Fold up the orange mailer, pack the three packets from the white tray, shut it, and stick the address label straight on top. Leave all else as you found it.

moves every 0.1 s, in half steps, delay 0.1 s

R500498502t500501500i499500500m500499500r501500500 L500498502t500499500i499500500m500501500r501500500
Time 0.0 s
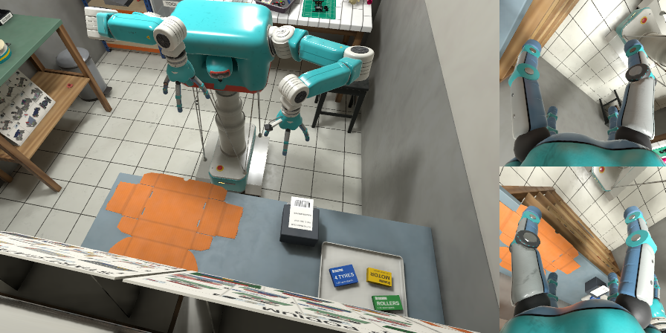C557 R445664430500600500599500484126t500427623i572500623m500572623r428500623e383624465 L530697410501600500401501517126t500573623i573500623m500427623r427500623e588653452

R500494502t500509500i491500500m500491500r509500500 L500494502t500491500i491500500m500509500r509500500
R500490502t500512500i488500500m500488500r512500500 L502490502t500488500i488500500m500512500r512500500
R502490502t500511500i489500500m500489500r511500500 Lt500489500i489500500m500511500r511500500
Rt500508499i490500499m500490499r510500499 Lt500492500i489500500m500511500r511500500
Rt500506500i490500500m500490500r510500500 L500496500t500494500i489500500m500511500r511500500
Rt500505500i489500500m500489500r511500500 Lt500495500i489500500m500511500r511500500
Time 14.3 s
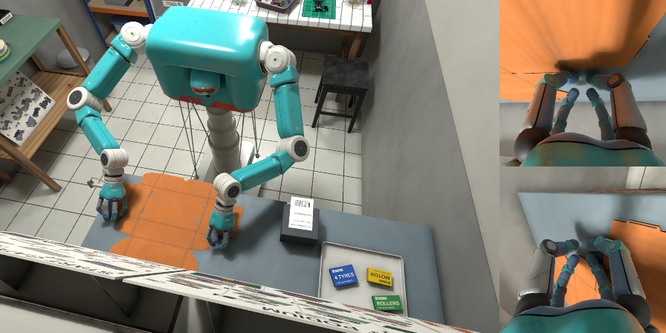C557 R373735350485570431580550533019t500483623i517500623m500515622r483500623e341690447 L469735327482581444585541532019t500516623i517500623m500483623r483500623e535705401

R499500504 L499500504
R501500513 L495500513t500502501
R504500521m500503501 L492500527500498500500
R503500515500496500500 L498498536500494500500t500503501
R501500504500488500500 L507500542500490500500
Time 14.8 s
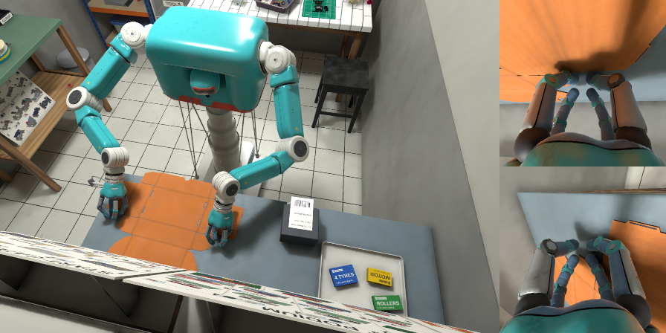C557 R374735353485570430580550534019t500483623i516500623m500516623r483500623e340691449 L468735332483581444585542534019t500516623i515500622m500483623r483500623e536707402

R502500500502484500500m500503502 L511500552500484500500t500503501
R502500498502482502500m500504502 L513500562500480500500i503500501
R502500498500480502500 L512500566500480500500
R504500499500480500500 L510502566500480500500
R504500499500482500500m500504501 L508502557500482498500i503500501
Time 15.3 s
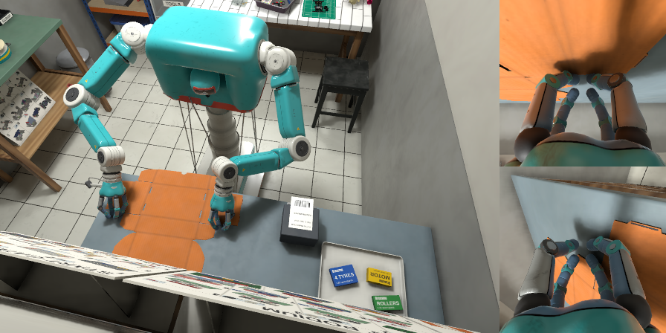C557 R375735352496571429574550545019t500483623i517500623m500516623r483500623e337688450 L471735346491580441578542546020t500516623i515500622m500483623r483500623e538713408

R504500499500486500500 L508500549500486498500i504500502
R504500501500492500500m500505501 L504500529502492500500t500503502
L502502511502496500500i504500502
R502500500
hold
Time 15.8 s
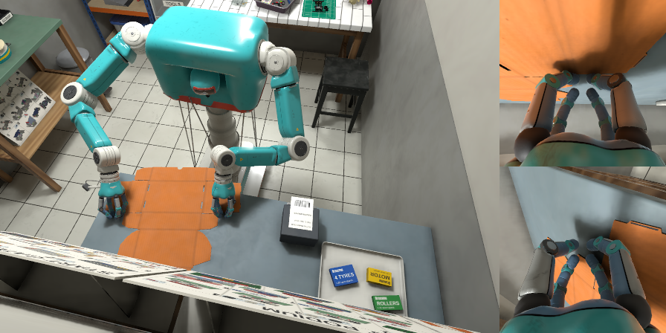C557 R375735352502571429570550552019t500483623i517500623m500516623r483500623e336687451 L472735354496581441574542553020t500516623i516500623m500483623r483500623e538715411

Rm500506502 Lt500503501i505500502
L501502506
L501502513
L501502516
Rm500506502 L501502515
Lt500503501i506500502
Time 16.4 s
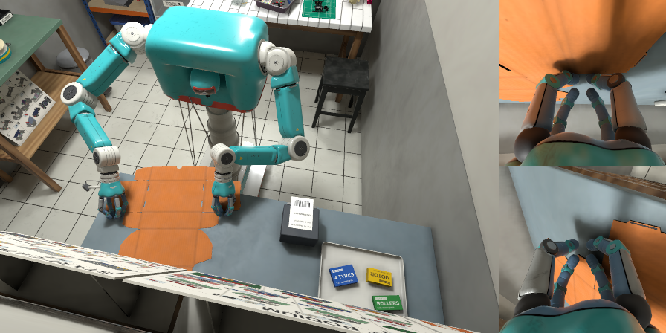C557 R375735352502571429570550552019t500483623i516500623m500516623r483500623e336687451 L472735356496581441574542553020t500517623i516500623m500483623r483500623e538716411

hold
hold
R502484500t500492500i509500500m500515501r492500500 L500488502t500509501i512500502m500495500r495500500
R503468503t500483500i517500500m500526499r483500500 L500474502500502500500t500510501i513500502
R511458515t500484500i517500500m500520499r483500500 L496462499498508500500t500505500i510500501
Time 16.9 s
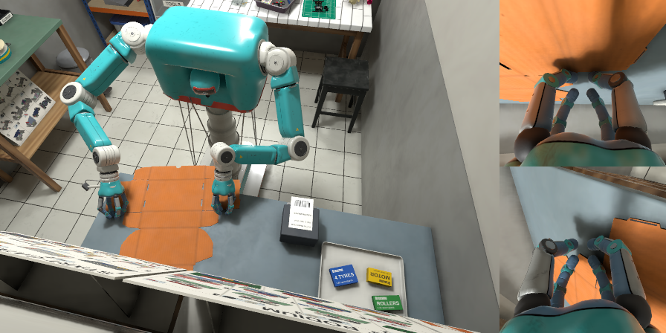C557 R376731352502571429570550552046t500473623i526500623m500532624r474500623e336686450 L472732356495581441575542552031t500525624i526500625m500480623r480500623e538716411

R519458535m500508499r488500500 L493460496498514500500t500499499i500500499
R533466554m500499500 L485468495500526502500t500497499i496500498
R546478573i502500500 L479480491497538503500t500497499i495500498
R552484583 L475486491497546503500
R551484585 L473490492497550503500i498500500
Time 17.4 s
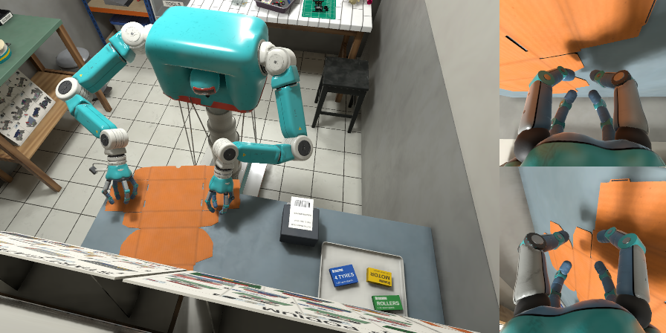C557 R386724368502571429570550551055t500466623i534500623m500535623r466500623e331685455 L467726354478580444585543529030t500522623i523500623m500478623r478500623e542711408

R551486585500502500500 L472492490497550503500
R553486587 L473492490497550503500
R555486586 L473490490495552503500
R556490582 L472490490495552503500
R559498578498500500500 L472492490497552503500
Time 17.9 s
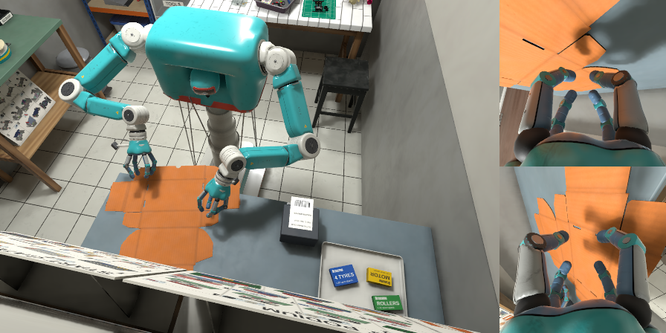C557 R402721394501570429570550551055t500466623i534500623m500534623r466500623e333690456 L458724351450577461586546479030t500522623i522500623m500478623r478500623e546706404

R561510570 L472492490497550503500
R564518565498500502500 L468494487497550503500
R567524559496500501500 L462498486497550505500
R566528555494500499500 L452508484496548507500
R561532550494500499500 L445516480496546507500
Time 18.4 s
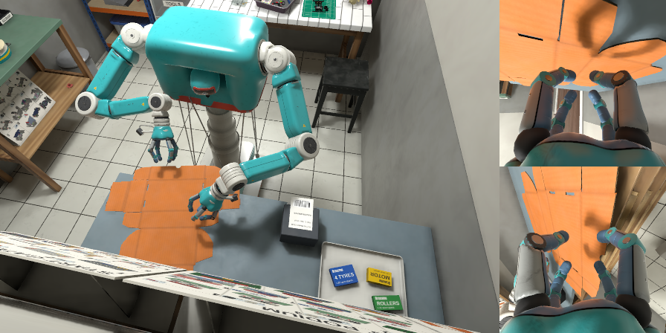C557 R417727409501568426570552549055t500466623i534500623m500534623r466500623e346703452 L448725348435574483568548445030t500522623i522500623m500478623r478500623e540700399

R547536530492500500500 L440522477498542508500
R531540509492500500500 L440524475498538508500
R515536487492500500500 L453522482499528506500
R504528472490500500500 L468520489499518504500
R500514463492500500500 L482518496
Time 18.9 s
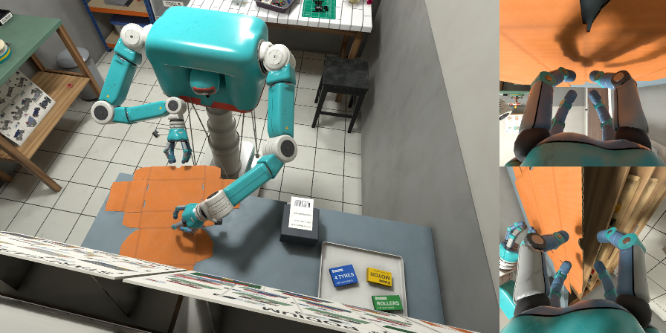C557 R425737409501561421570556544055t500466623i534500623m500534623r466500623e352710453 L434731343428570504545551427030t500522623i522500623m500478623r478500623e520696395

R501504459496500501500 L492514500
R502498464496500499500 L498510502
R500498471 L498508502
R499496484498500500500
L500504502
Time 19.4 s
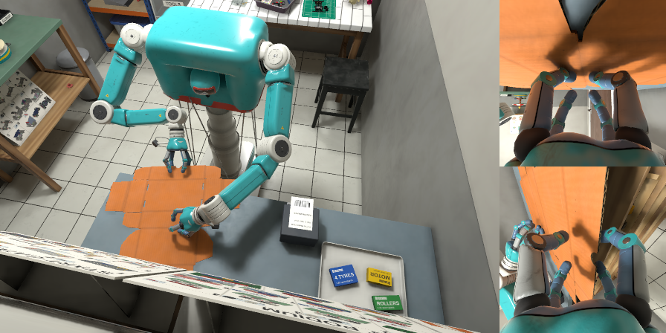C557 R425738401501559419571557542055t500466623i534500623m500534623r466500623e353708452 L433734342428570504545551426028t500520622i521500623m500478623r478500623e518696395

R500498500 Lt500502501
hold
R498496502 L500502502500500500500i502500501
R496478501500498500500 Lt500503502
R494460499
R497454497 Lt500504502i503500501
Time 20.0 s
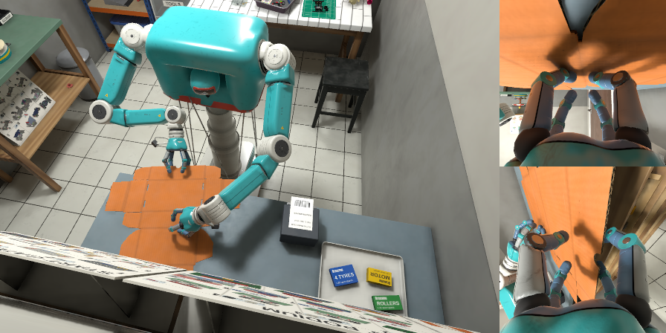C557 R424735401501559419570557543055t500466623i534500623m500534623r466500623e351706451 L433734342428569504545551426028t500520623i521500623m500478623r478500623e518696395

R499450494
R499432487
R500416480502500500500 Lt500504501i504500501
R501412467m500499499 Lt500504501
R501414459502500500500 Lt500504501i505500502
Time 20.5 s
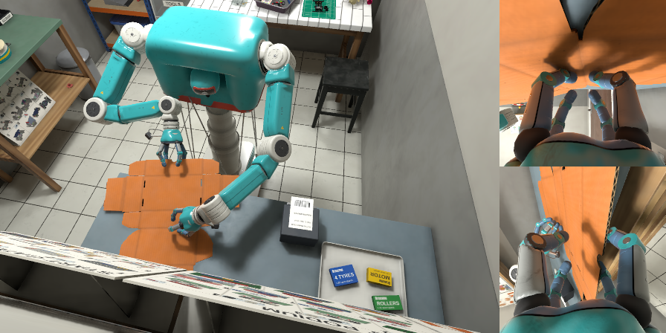C557 R424715396501559420570557543055t500466623i535500623m500535623r466500623e352697443 L433734342428569505544551426030t500522623i519500622m500478623r478500623e518696395

R501420449502500500500 Li506500502
R500426441502500500500
R500434433502500500500i499500500 Li507500503
R502440425502500500500
R500450422504500501500 Li508500503
